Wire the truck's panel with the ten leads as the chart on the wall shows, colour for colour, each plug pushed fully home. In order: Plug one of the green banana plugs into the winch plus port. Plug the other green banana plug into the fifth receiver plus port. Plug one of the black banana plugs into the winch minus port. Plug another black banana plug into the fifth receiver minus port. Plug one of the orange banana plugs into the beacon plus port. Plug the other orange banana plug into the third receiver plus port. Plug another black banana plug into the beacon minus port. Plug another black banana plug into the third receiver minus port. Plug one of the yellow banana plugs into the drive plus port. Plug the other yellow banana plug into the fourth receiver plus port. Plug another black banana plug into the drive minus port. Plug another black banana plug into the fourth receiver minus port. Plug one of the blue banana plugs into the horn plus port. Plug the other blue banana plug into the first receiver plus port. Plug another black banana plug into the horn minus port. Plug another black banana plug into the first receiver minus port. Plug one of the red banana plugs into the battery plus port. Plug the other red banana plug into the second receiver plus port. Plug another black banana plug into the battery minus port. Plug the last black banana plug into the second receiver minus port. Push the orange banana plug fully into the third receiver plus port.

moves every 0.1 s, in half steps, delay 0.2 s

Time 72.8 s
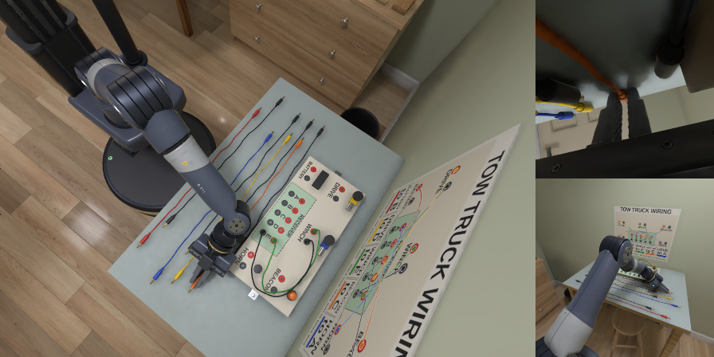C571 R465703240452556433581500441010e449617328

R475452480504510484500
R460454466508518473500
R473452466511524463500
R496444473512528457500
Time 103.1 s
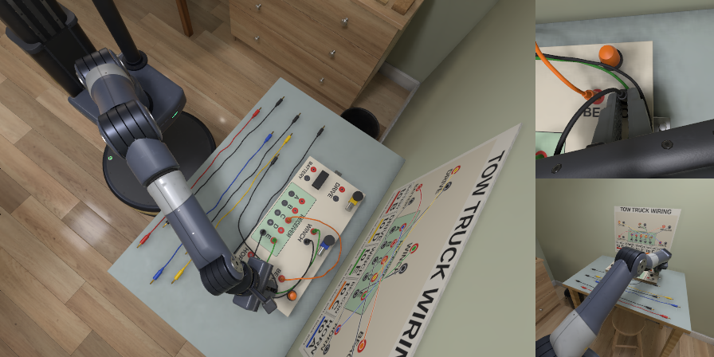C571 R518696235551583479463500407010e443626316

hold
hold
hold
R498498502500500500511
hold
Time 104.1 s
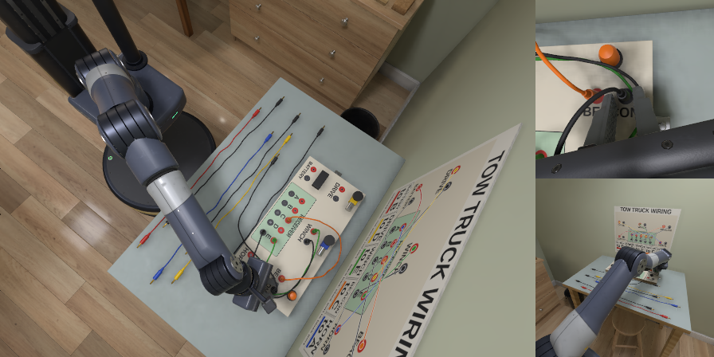C571 R518696235551583479463500407021e443625316

R472442510514512504500
R466428513527522508500
R463418519537530511500
R464418525543534512500
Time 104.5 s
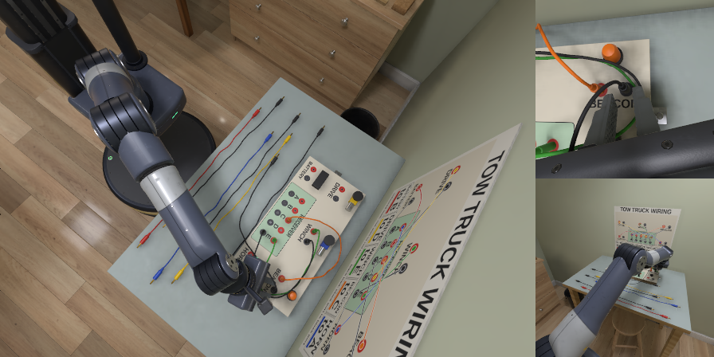C571 R514689237549585481459503409021e441621318

R472428540547538513500
R481444560547538513507
R498460583545536513500
R510476600545534513500
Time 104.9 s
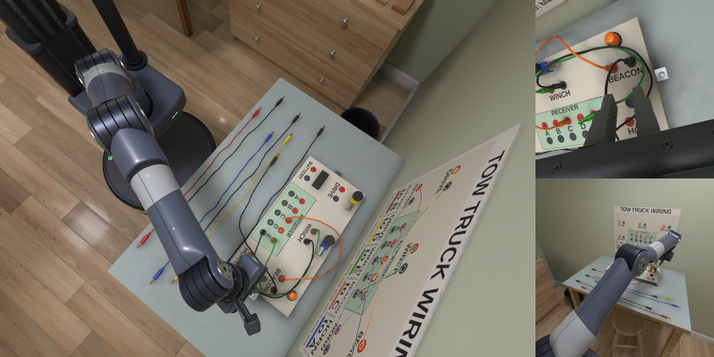C571 R507672242539592497437524427021e440623316

R520488610543532512500
R522496612539532512500
R524498613537530509500
R524498613539530510500
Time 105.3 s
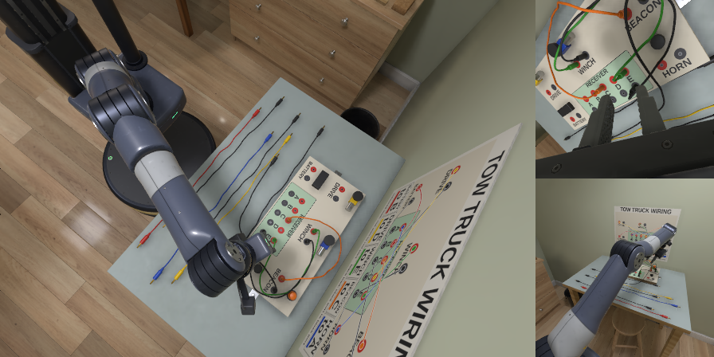C571 R509666262533593517418537456028e442618321

R524500613539530512500
R524500613537530511500
R524498613537530509500
R524496611539530510500
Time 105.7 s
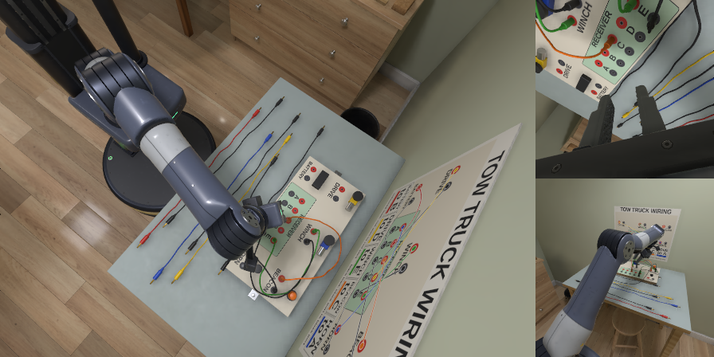C571 R515666286532588535408538488028e442609330

R524500611539530510500
R523506606539532510500
R518524596541534510500
R515544579543536510500
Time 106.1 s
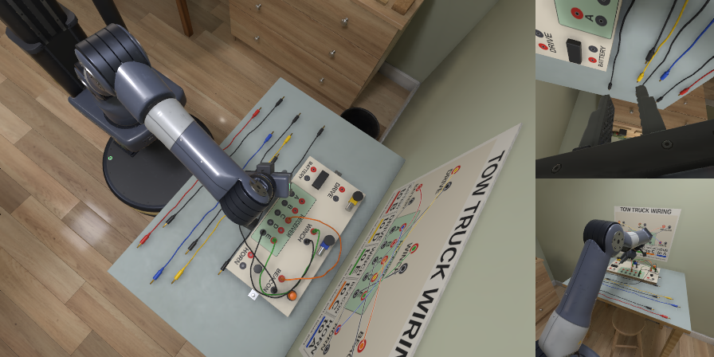C571 R520667310535578551406530519028e442602339

R511570548543534510500
R503588521537530509500
R499588504527522508500
R498572502518514505500
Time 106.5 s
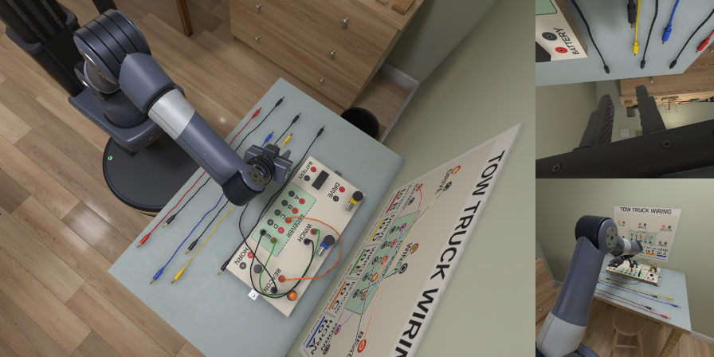C571 R524676327545563563414512550028e443601342

R498556500
R498536500
R498518500
hold
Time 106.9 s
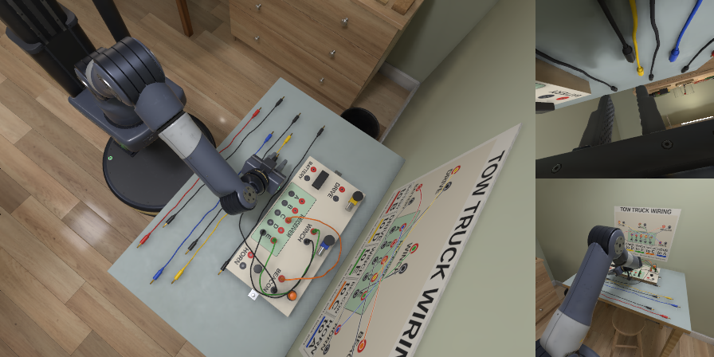C571 R524693328550555567420500560028e447608336

hold
R484508512500496502486
R475520523500494502500
R481524518498496500500
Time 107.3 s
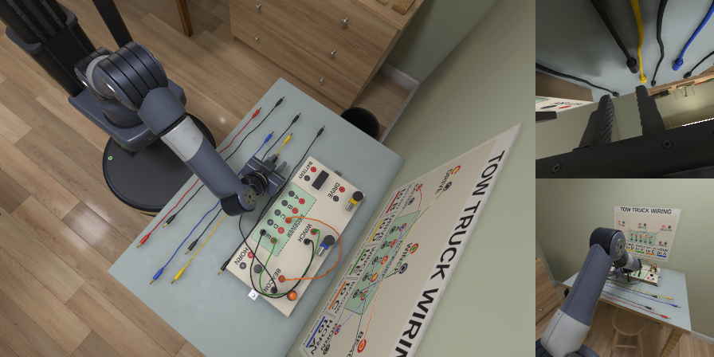C571 R524695328550556566420500560028e448610335

R491526507
R498522500
R498514500
R498506500
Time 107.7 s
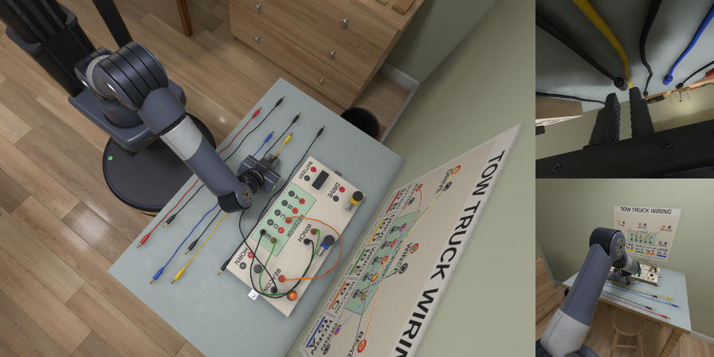C571 R521700331548556567418500558014e448610335

R498504500
hold
hold
R498504502500500500486
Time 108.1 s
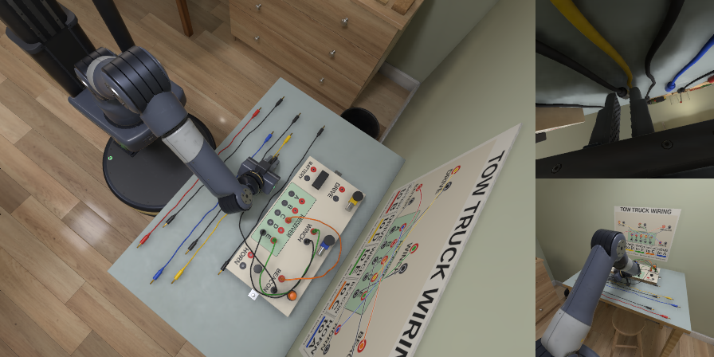C571 R521702331548556567418500558014e449611334

hold
hold
hold
hold
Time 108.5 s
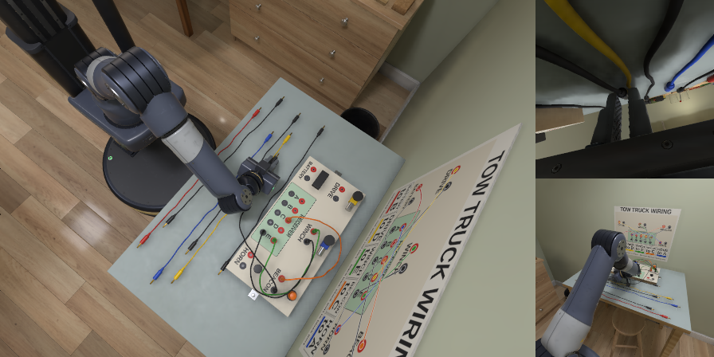C571 R521702331548556568418500558011e449611334

hold
R500484500
R501464496498500502500
R504438486492494499500
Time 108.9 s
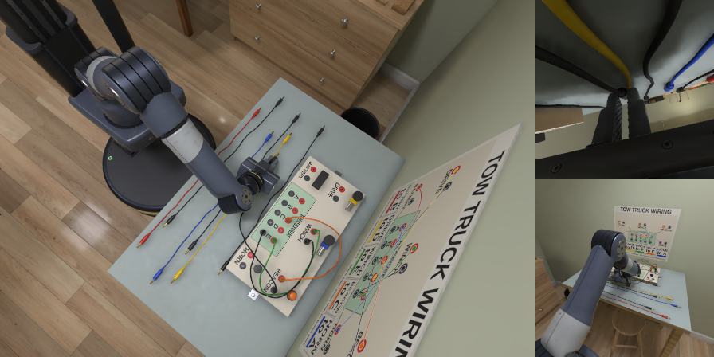C571 R521702331548556568418500558010e449611334

R508420475484488498500
R510410461476482497500
R513404451471480494500
R514402447469478493500
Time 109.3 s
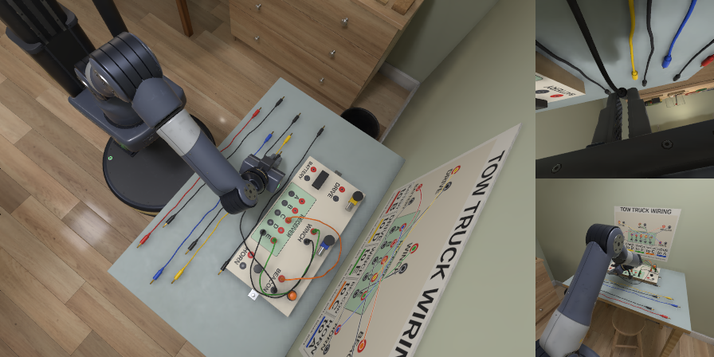C571 R522688327544561565415505553010e446606337

R513400449468478495500
R513404449470478496500
R516404448469478493500
R517408442461476488500
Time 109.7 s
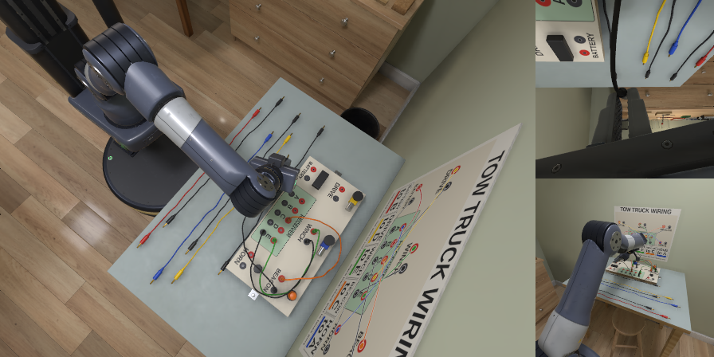C571 R526667315537574556408519535010e444604339

R517414438456476484500
R520424430449476478500
R523432425443476476500
R524442421439476475500
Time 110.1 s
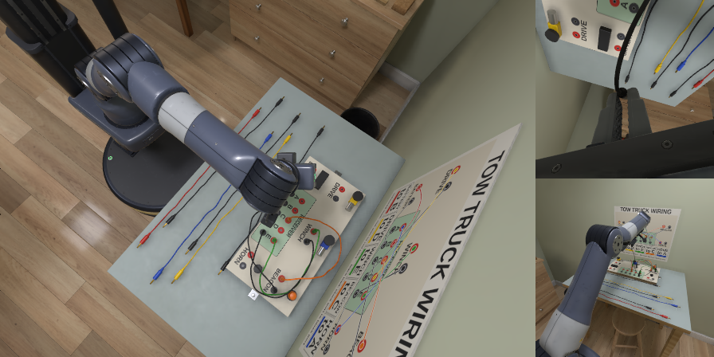C571 R529647302536585538407535510010e447607337

R526450417435476474500
R526460415433478474500
R527462411433480474500
R525464411433482476500
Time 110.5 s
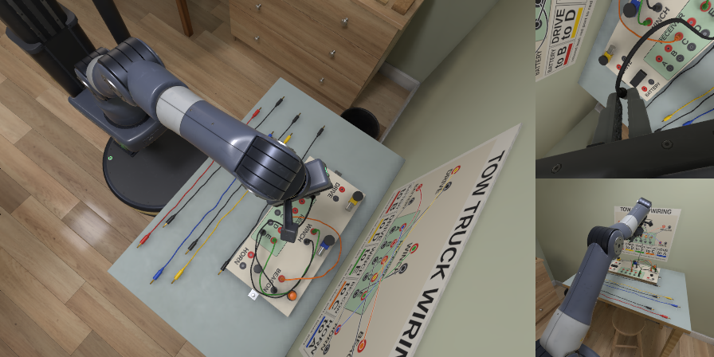C571 R535636284548588505416547474010e448609337

R525466413432484478500
R522466414434486480500
R517474424439488487500
R501496450445488492500
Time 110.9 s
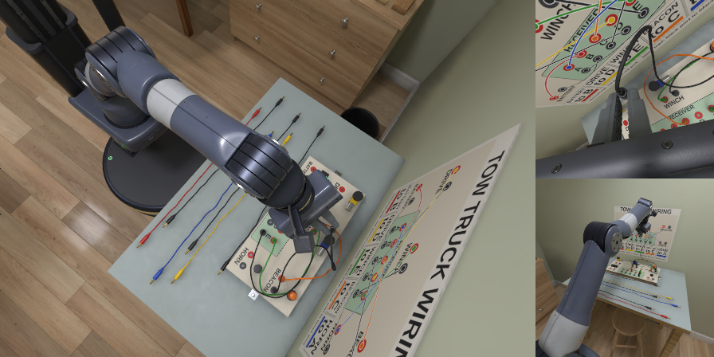C571 R541628265563573472429538441010e445605339

R482520483450490495500
R461544529466494497500
R449562561482496501500
R442570577495498509500
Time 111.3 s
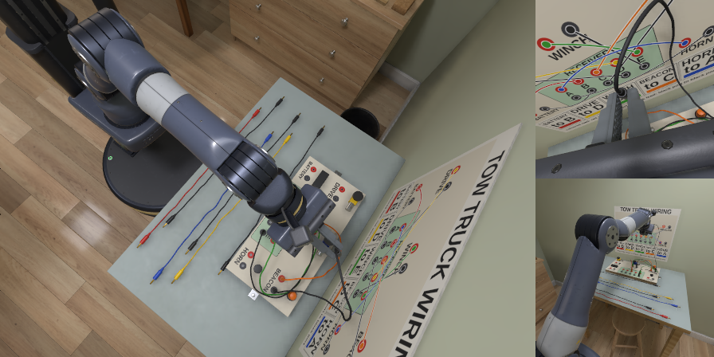C571 R540629257569554453436515424010e440599342

R442572579504498517500
R442574579507498521500
R442572579509496523500
R444574577509496522500
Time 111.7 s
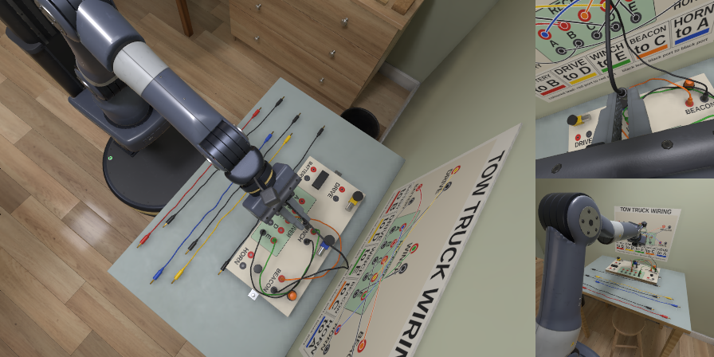C571 R528644273566558452437507422010e430589354

R447578573509496522500
R457588558511496522500
R472600542511498522500
R487608520513500522500
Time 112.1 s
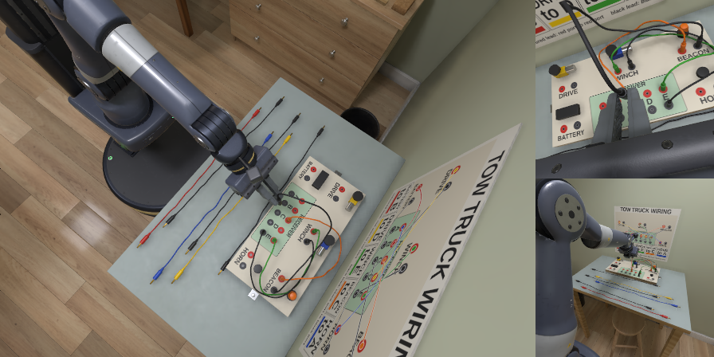C571 R517661289557570458439502421010e424585362

R501608504515500520500
R516586488510500514500
R525562479
R527532480
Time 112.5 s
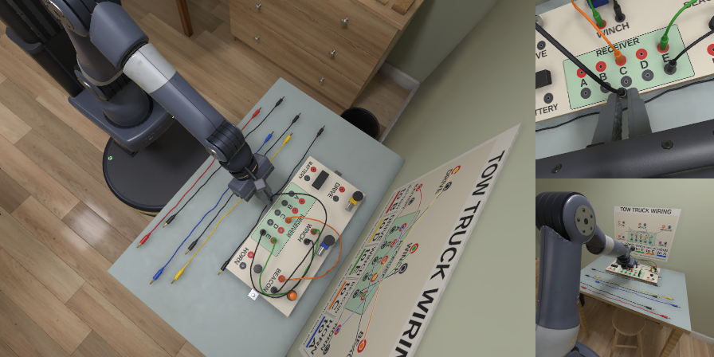C571 R516684293545582466439500421010e431589357

R523512481
R514500488
hold
hold
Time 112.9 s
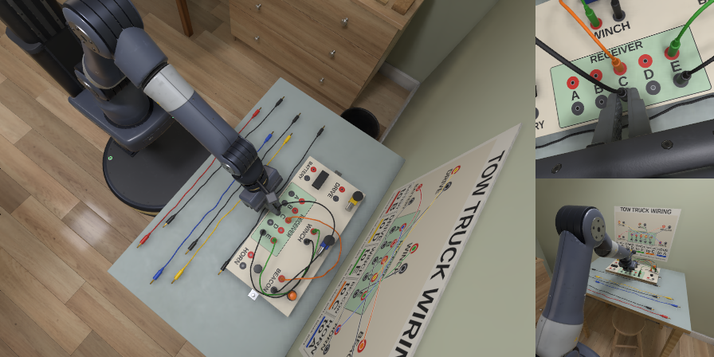C571 R521691288544583466439500421010e439594351

hold
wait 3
R500500500
R500502500
R500506502
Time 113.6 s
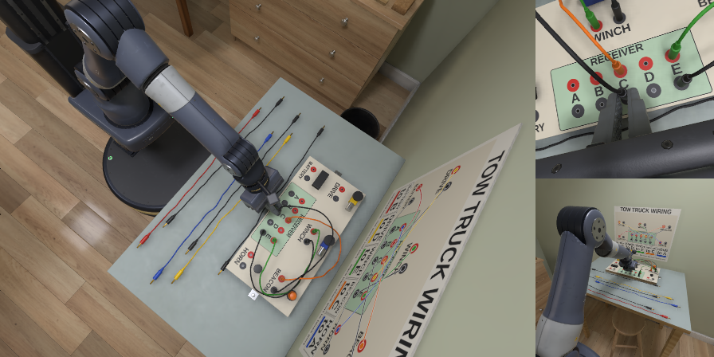C571 R522691288544583466439500421010e440595351

R498506502
R498508502
R498512502
R498516502
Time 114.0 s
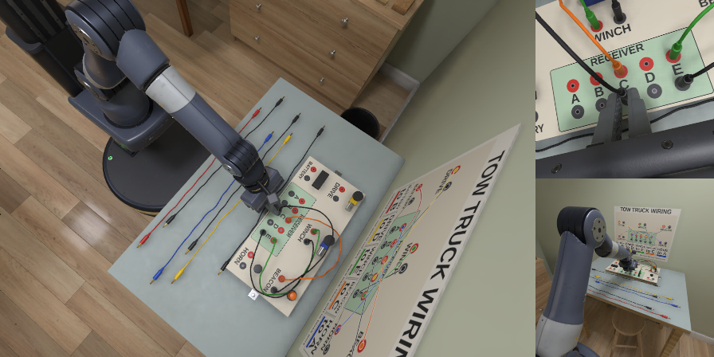C571 R522691288545582465439500421010e440595351

R498522502
R498526502
R498532502505500505500
R496534501
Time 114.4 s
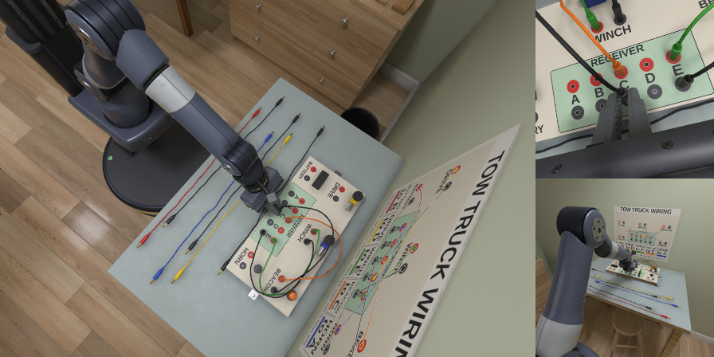C571 R522691288546581464439500421010e440595351

R495534503505500507500
R495534503507500507500
R495534503
R495534503
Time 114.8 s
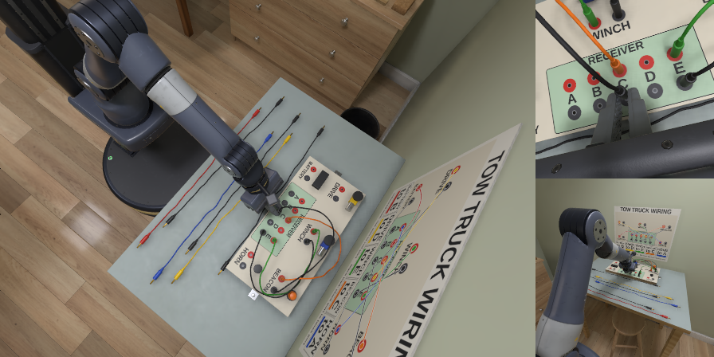C571 R522694288545582465439500421011e441596350

R495532503505500507500
R495526503
R498514502503500505500
R498492500500500500500
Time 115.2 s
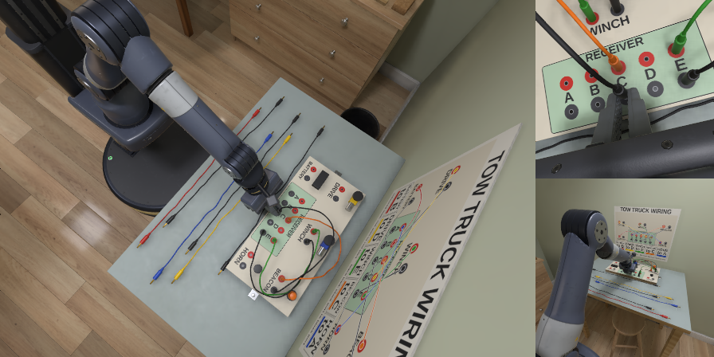C571 R522697289544583467439501421010e442597349

R498486500
R500484498498500498500
R500482498
hold
